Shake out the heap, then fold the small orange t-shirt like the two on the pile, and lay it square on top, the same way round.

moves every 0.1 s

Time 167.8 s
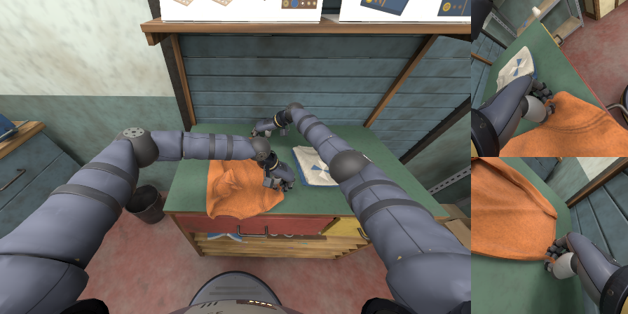C547 R533635401498599515405494530002t516543621i521559624m504562624r488560622l472562609e575583314 L543636331497600500400497498003t516458621i521442623m504439623r488441622l472438609e445570318 E500547

Rt500501500i500498500r500498500 Lm500502500
R499501501t500504499i500497499m500498500r500498500l500498500 Lt500494498i500504499r500501500l500501500
R498501501t500506498i500496499l500498500 Lm500502500l500501500
Rt500507498i500495499m500498500 L501501500t501493498i499505499r500502500l500502500
Rm500498500r500499500
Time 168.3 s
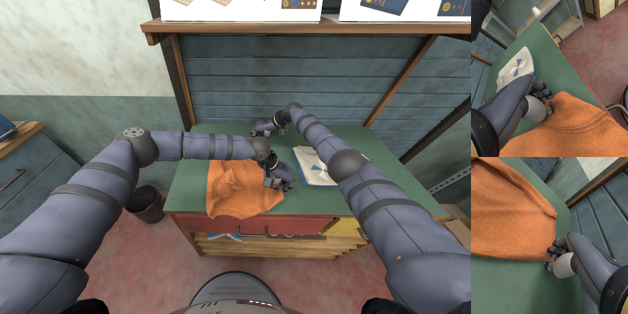C547 R532635402498599515405494530001t516543621i521558624m504560624r488558622l473559609e574583314 L543636331497600500400497498001t516458622i521443624m504442624r488443622l473441609e445570318 E500547

R499501500m500498500l500499500 Lm500502500
Rt500508497i499494498m500497499r500498500l500499500 Lt501492497i500505499r500501500l500501500
Rl500498500 Li500506499r500501500
R499501500 Lt501491497m500502499l500501500
Rt501508497 Li500506498r500501500l500501500
Lt501490497i500506498m500503500r500502500l500502500
Lm500503500
hold
Lt501489496i499508498m500503499r500501500l500501500
Rr500499500 Lr500501500
Ll500501500
Ri500493498 Lt501488496i500508497m500503499r500501500l500501500
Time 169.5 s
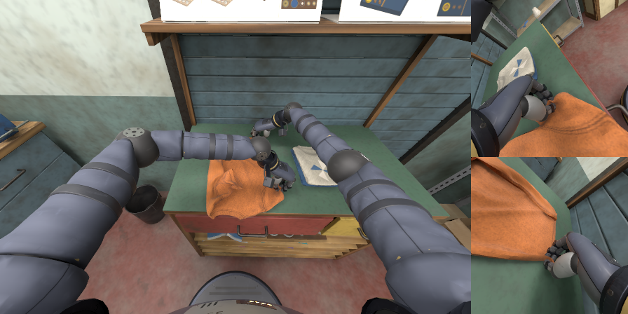C547 R532635402498599515405494530000t516543622i520558624m504558624r488555622l473557609e574583314 L543635331497600500400497498000t516459623i520444625m504444624r488447622l472445609e445570318 E500547

R499499501 L500499500r500501500
R498497501 L501495500t501487495l500501500
R497494500501500499500t500506498i500494498m500498500 L502490500i499509497m501503499r500501500
R497491499t500501500i500497499m500500501 L503486498
R498489499502499499500t500500501i500498499 L503483498
